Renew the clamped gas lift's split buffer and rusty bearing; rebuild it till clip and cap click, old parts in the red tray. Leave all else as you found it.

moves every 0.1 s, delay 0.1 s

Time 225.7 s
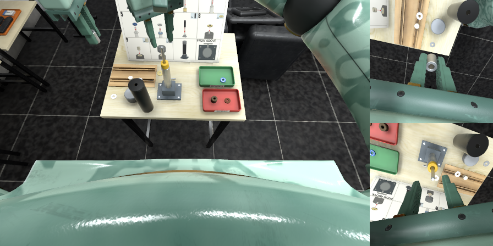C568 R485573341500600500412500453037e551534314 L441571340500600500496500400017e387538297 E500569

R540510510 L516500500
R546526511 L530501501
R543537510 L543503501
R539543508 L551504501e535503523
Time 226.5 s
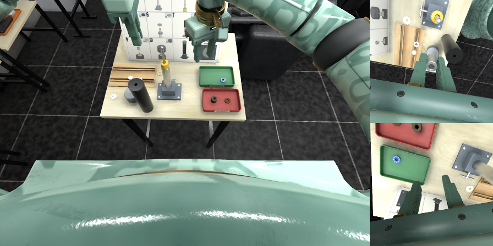C568 R518600349500600500412500453037e576557308 L473573341499600500496500400017e410538311 E500569

R537544508 L534503499
R537544508 L520502500
R536544508 L509500500
R531539507
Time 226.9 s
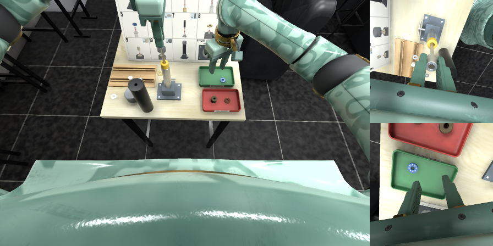C568 R533619352500600499412499453037e584569301 L483574341500600500496500400017e418539313 E500569

R524530506
R515518504
R507507501
hold
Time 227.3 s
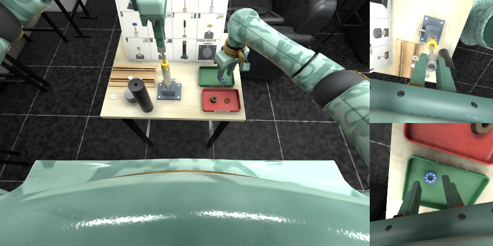C568 R540628354500600500411500453037e586572298 L483574341500600500496500400017e418539313 E500569

hold
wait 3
R499499500
hold
hold
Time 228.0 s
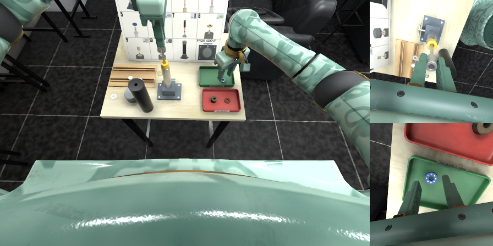C568 R540628354500600500411500454037e586572298 L483574341500600500496500400017e418539313 E500569

hold
R500506499 L499505499
R500511499 L499512499
R500514500 L499521499
R500512501 L500527499
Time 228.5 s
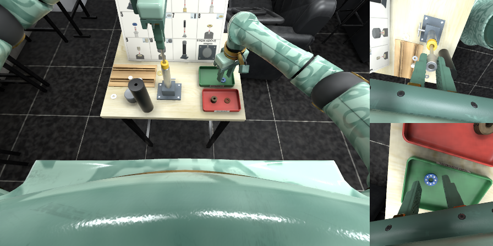C568 R540631354500600500411500453037e585574297 L483578341500600500496500400017e418542313 E500569

R500507500 L500530498
L500528499e501525496
L500518499e501518497
L500509499e501509498
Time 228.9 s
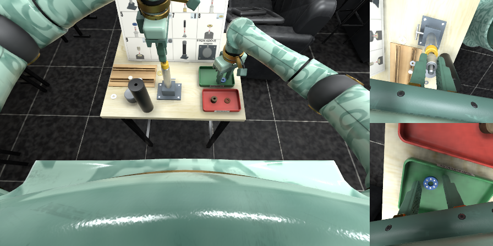C568 R540633354500600500411500454037e584575297 L483589340500600500496500400017e418551311 E500569

hold
hold
hold
hold
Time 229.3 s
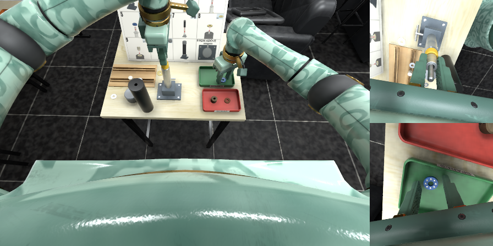C568 R540634354500600500411500454037e584575297 L483591341500600500496500400017e418552311 E500569

R500499499500500499482
hold
R500500500500500500500
R500500500
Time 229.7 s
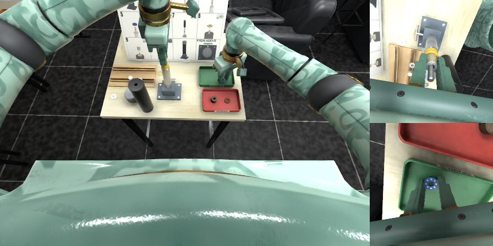C568 R540634354501600500411500454024e584575297 L483591341500600500496500400017e418552311 E500569

R500497499 L500500499500500500514
R500488499
R499475499 L500499500
R497463497 L500497500
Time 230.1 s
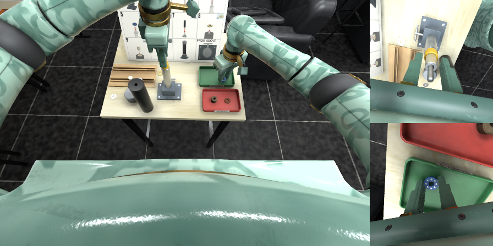C568 R540629354500600500411500454024e585573298 L483591340500600500496500400031e418552311 E500569

R494455493 L500495500
R490451488 L500488499
R487449484 L500479500
R485449482 L500469500
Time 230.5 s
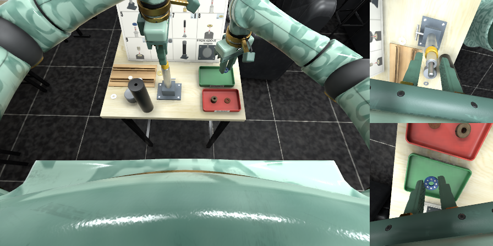C568 R536609350500600501411501453024e589563301 L483586341500600500496500400031e418548312 E500569

R485449481 L499465500500500500506
R485450481e501467511 L497472500
R485450481e498465511 L493486502
R484450482e497462510 L486508505
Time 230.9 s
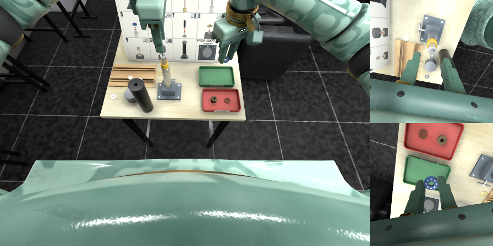C568 R530589342500600501411501453024e590550305 L482575341500600500496500400037e417539313 E500569

R485452483e496460508 L480526508
R488461486e496467506 L476539509e487536490
R492472490 L473545510e486540487
R496486494 L472548510e487540484
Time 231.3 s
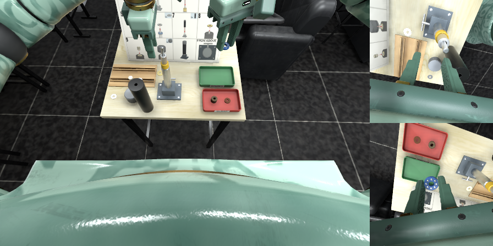C568 R525573336500600500412500453024e589536308 L472589345500600500496500400037e411552309 E500569

R498495498 L472547510500500501500e489536483
L472547510
L472548510
L472547510
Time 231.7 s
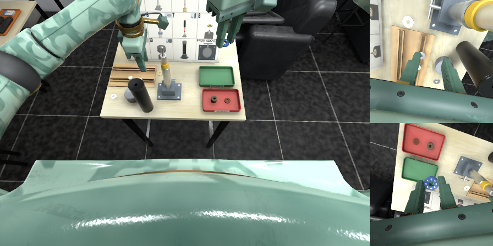C568 R525572336500600500412500453024e589535308 L461609350500600499496499400037e407566302 E500569

L473545509
L478536508
L485525506
L493512503
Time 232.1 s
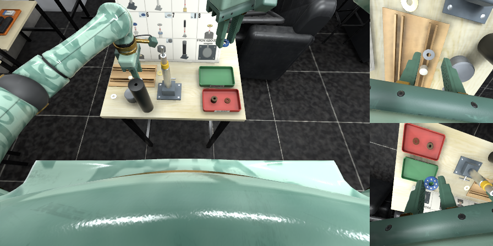C568 R525572336500600500412500453024e589535308 L452625354500600500496500400037e406573297 E500569

L498504501
hold
hold
L500499499
hold
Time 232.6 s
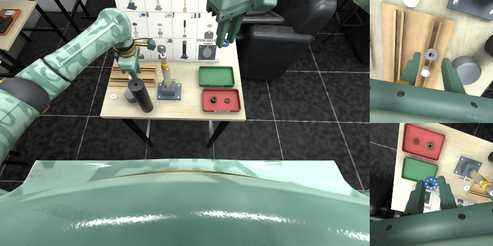C568 R525572336500600500412500453024e589535308 L451626354500600500496500400037e406574296 E500569

R500499499 L500502499
L500508500
L500512500
L500513499
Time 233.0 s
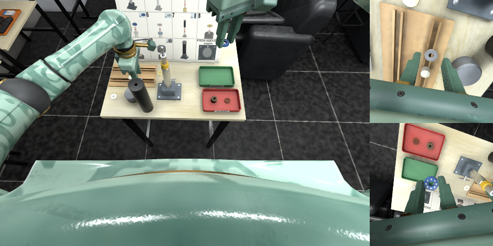C568 R525572336500600500412500453024e589535308 L451628354500600500496500400037e407575296 E500569

L499509499
L499504500
hold
hold
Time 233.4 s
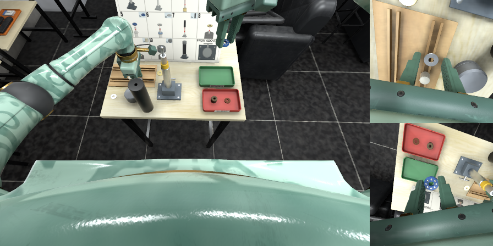C568 R525572336500600500412500453024e589535308 L451631354500600500496500400037e407576295 E500569

hold
L500500499500500500482
hold
hold
L500499499
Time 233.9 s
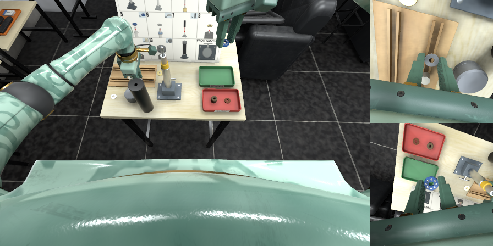C568 R525572336500600500412500453024e589535308 L451631354500600500496500400024e407576295 E500569

L500493499
L500483499
L503469499
L508457498
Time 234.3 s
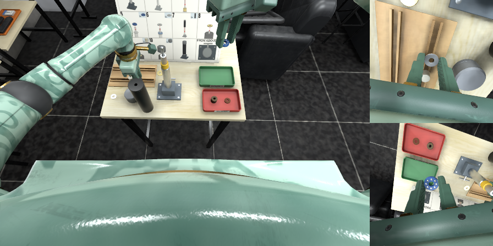C568 R525572336500600500412500453024e589535308 L451627354500600501496501400024e406574296 E500569

L515451495
L520448492
L524448491
L525447490e507468517
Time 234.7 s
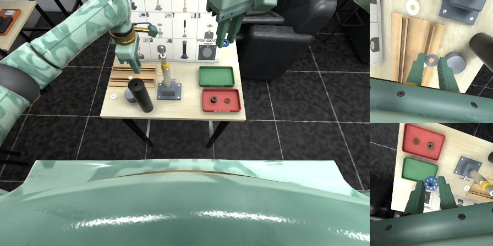C568 R525572336500600500412500453024e589535308 L457607351500600501496501400024e405563302 E500569

L526448490e509466517
L526448490e511462517
L530453488e515462516
L537460485e521467515
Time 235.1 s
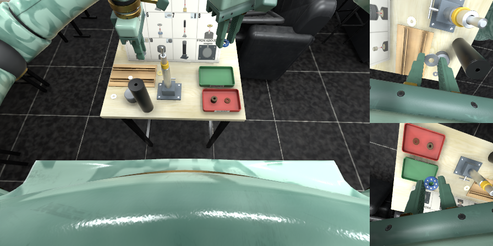C568 R525572336500600500412500453024e589535308 L468586347499600500496500400024e410548309 E500569

L539472484
L533485487500500499500
L521495491
L509499495
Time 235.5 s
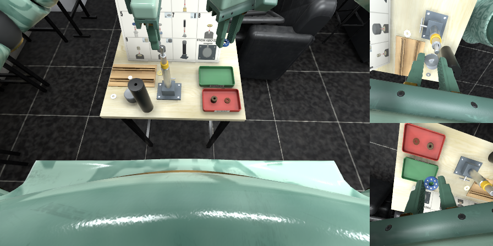C568 R525572336500600500412500453024e588535308 L482576341500600500496500400024e418541313 E500569

hold
hold
hold
L500505499
L500512499
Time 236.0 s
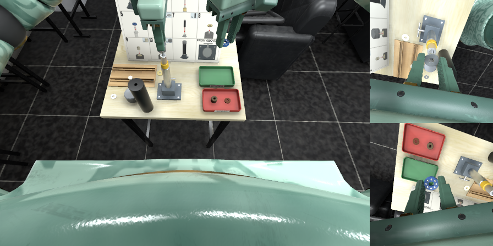C568 R525572336500600500412500453024e589535308 L483576340500600500496500400024e418541313 E500569

L500519499
L500523499
L501520499
L501510499
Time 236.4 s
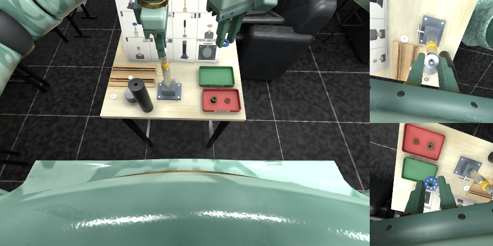C568 R525572336500600500412500453024e589535308 L483584340500600500496500400024e418547312 E500569

L501502499
hold
hold
L500501499500500500513
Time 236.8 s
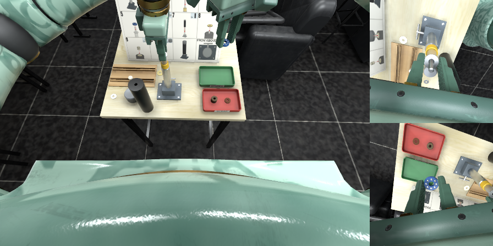C568 R525572336500600500412500453024e589535308 L483585341500600500496500400024e418548312 E500569

L500500499
L500499499
L500496500
L500492500
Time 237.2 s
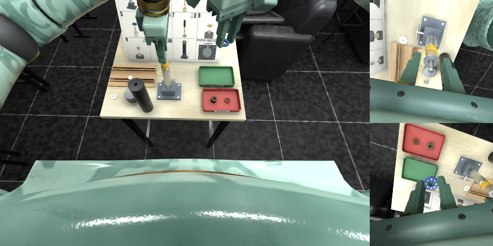C568 R525572336500600500412500453024e589535308 L483585340500600500496500400037e418547312 E500569

L500486500
L500480499e502486502
L499476499e501484502
L496479499
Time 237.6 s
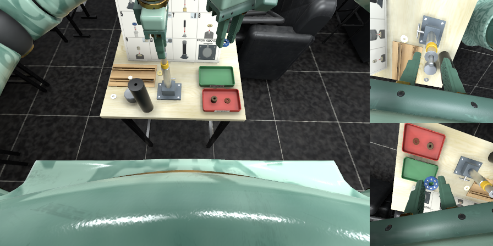C568 R525572336500600500412500453024e589535308 L483579340500600500496500400037e418542313 E500569

L491487499
L482504498
R498499500 L473521498
R489500501 L467533497
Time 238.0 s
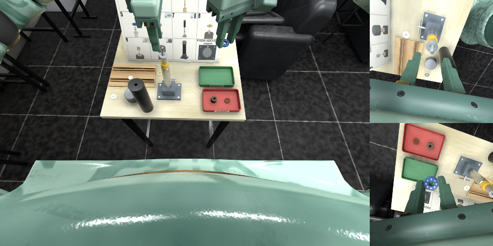C568 R525572336500600500412500453024e588535308 L478577340500600500496500400037e412543311 E500569

R478501502 L464536496
R464503502 L462538496e472533479
R454503503 L462538496e474533476
R448504504 L462538496e476530474
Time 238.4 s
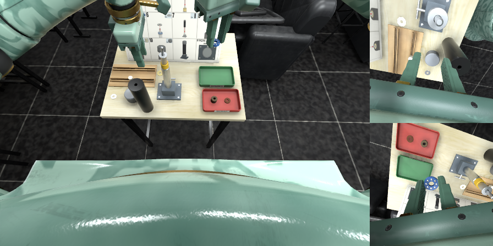C568 R514573337501600499412500453024e576535312 L463592339500600500496500400037e400556302 E500569

R447504504 L462538495500499501500e477526473
R448504503 L462538495e479525472
R451504503 L463538496
R460503503 L463538496
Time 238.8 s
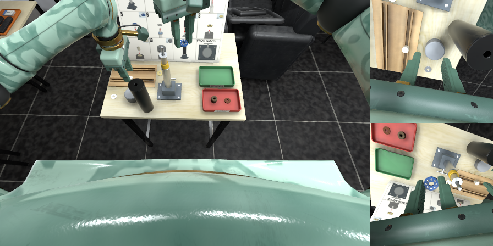C568 R492574339501600499412500453024e555535314 L447608338500600500497500400037e391567291 E500569

R472502502 L462538495
R486500501 L463536496500500501500
L465535496
L473528497
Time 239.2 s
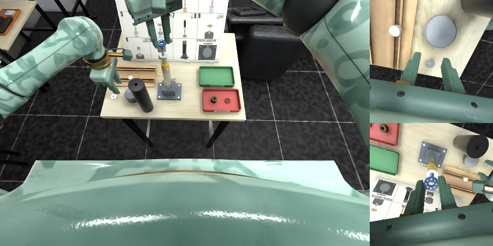C568 R482575340501600500411500453024e548535314 L432624337500600500497500400037e385573280 E500569

R500500499 L481519497500501500500
L490509499
hold
hold
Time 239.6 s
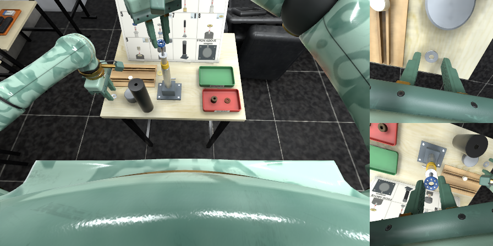C568 R482575340500600500412500453024e548535314 L425632337500600500496500400037e383574277 E500569

hold
L500500499
hold
R501499500
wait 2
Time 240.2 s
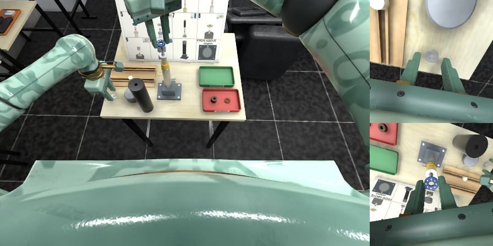C568 R482575340500600500412500453024e548535314 L425632336500600500496500400037e383574277 E500569

hold
R500505499e499507500 L501504499
R500512499e501513499 L501507499
R500519499e501517499 L500508499
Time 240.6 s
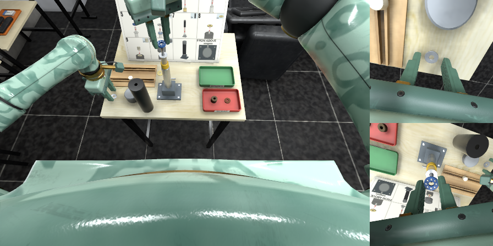C568 R482578340500600500412500453024e548537313 L425633336500600500496500400037e384575276 E500569

R501521500 L500504500
R500517499 L500502499
R500508499
hold
